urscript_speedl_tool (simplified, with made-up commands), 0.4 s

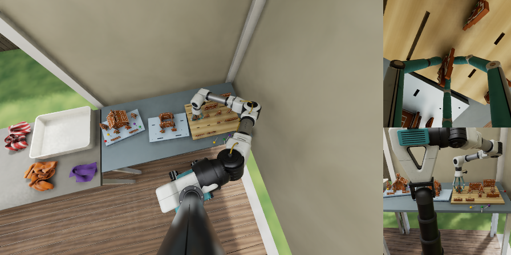R 38 1145 526, 1 100 0, 23 0 -97, 23, tips 0 -19 200, 16 9 199, -15 9 199. Base. Camera 1185, 0 93 36, 100 0 0

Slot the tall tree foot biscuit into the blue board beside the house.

speedl(in_tool([-0.001, -0.001, 0.000, 0.00, 0.00, 0.00]), a=5)
rq_move(229)
set_thumb([0.000, 0.013, 0.001])
set_index([-0.008, -0.004, 0.003])
set_middle([0.006, -0.004, 0.002])
set_base([0.000, 0.000, 0.000])
